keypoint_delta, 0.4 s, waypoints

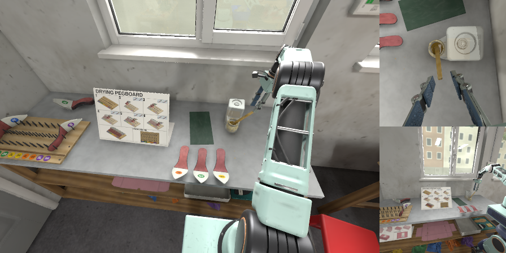R 358 562 642, -15 99 1, 0 -1 100, 42. Base. Head 6 49. Camera 757, 0 75 66, 100 0 0

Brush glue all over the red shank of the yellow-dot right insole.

R489543495503500505503501493 B500500500 E499500
